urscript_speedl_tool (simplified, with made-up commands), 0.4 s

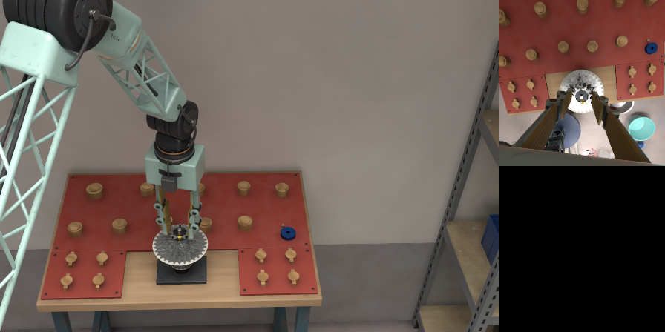R -140 1180 1136, 0 100 0, 98 0 -22, 51. Base. Camera 1343, 2 65 76, 100 -3 0

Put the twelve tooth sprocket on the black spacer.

speedl(in_tool([0.000, 0.000, 0.010, 0.00, 0.00, 0.00]), a=5)
rq_move(196)
set_base([0.000, 0.000, 0.000])
